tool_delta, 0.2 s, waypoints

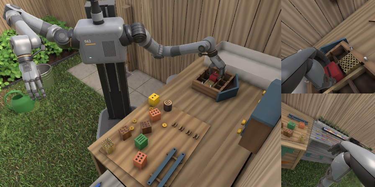R -517 623 727, 1 100 0, 37 -1 -93, 96, tips 17 -13 122, 29 106 123, 6 107 125, -18 107 121. L 454 852 1059, -2 100 0, -72 -2 69, 40, tips 16 -17 123, 26 -74 124, 6 -74 125, -14 -43 56. Base. Camera 946, -4 68 73, 100 5 0

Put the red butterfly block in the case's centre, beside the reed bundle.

R500500500t500500500 L500500504500500500485t505461487i498520495m500519493r500500500 B500500500
